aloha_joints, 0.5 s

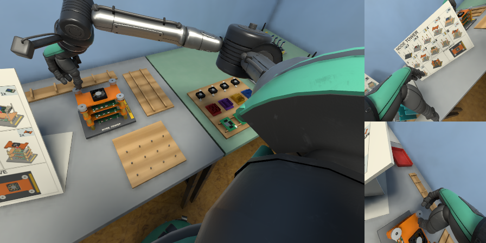R joints 78 48 -69 103 55 -69 40, 579 -140 147, 2 0 -100, 97 25 2, 30, tips 15 24 124, 23 69 125, 7 70 125, -10 40 65, -22 40 56. L joints 59 116 -50 127 116 -48 -17, 383 372 213, 0 0 -100, -88 48 0, 96, tips 15 12 123, 21 -106 124, 4 -106 125, -13 -107 122, -28 -104 102. Torso joints 237. Base. Head -46 46. Camera 112 -58 483, 38 -50 -78, -71 -70 10
[1.029, 2.023, -0.877, 2.208, 2.017, -0.840, -0.304, 1.00, 0.015, 0.012, 0.123, 0.021, -0.106, 0.124, 0.004, -0.106, 0.125, -0.013, -0.107, 0.122, -0.028, -0.104, 0.102, 1.369, 0.836, -1.203, 1.801, 0.963, -1.207, 0.696, 0.32, 0.015, 0.024, 0.124, 0.023, 0.069, 0.125, 0.007, 0.070, 0.125, -0.010, 0.040, 0.065, -0.022, 0.040, 0.056, 0.237, 0.000, 0.000, 0.000, -0.799, 0.804]

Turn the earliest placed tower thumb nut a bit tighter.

[1.029, 2.024, -0.877, 2.209, 2.017, -0.840, -0.303, 1.00, 0.015, 0.012, 0.123, 0.021, -0.106, 0.124, 0.004, -0.106, 0.125, -0.013, -0.107, 0.122, -0.028, -0.104, 0.102, 1.370, 0.851, -1.195, 1.807, 0.984, -1.202, 0.666, 0.32, 0.015, 0.024, 0.124, 0.023, 0.069, 0.125, 0.006, 0.070, 0.125, -0.010, 0.040, 0.065, -0.022, 0.040, 0.059, 0.237, 0.000, 0.000, 0.000, -0.799, 0.804]
